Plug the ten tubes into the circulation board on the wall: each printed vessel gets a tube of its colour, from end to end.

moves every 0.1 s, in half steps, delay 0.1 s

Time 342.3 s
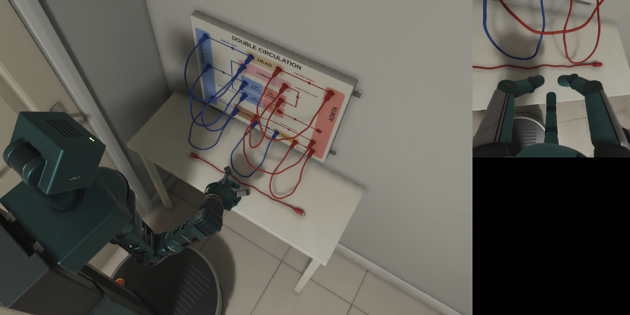C560 R495792386547574548550523417028t500478653i519511653m481511653e425794335

R447516549526494554500
R452518552524494555500
R459520554523496556500
R466520556520496556500
R472522561519496555500
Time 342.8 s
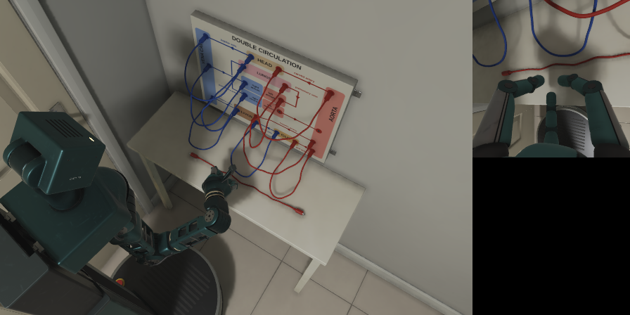C560 R482796399509575565534559427028t500478653i519511653m481511653e426794335

R484528562516496549500
R495534561512498540500
R506536549507500525500
R515534534503500507500
R512526518
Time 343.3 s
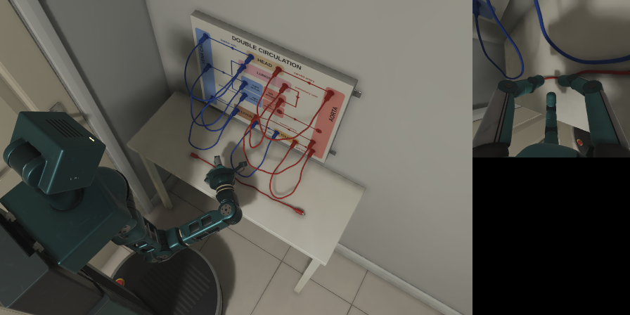C560 R477804415478564574508576436028t500478653i519511653m481511653e431793338

hold
hold
R500500500
R504510505
R506518508
